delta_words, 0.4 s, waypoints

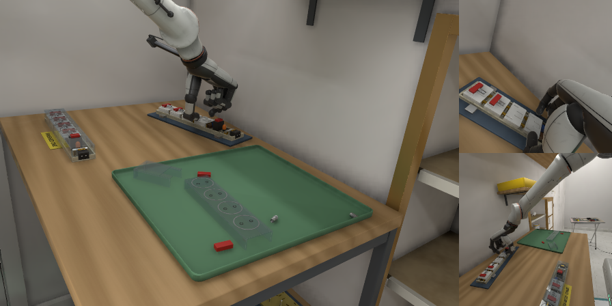R -45 333 1036, -4 100 5, 65 -1 76, 26, tips 24 34 154, 24 98 157, 9 64 89, -15 60 80, -32 59 72. Camera 365, 3 38 92, 100 -8 0

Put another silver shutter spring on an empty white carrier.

R up 17 tipaway 0 close 1t500500500i500500500m500498515r500497511l502497508
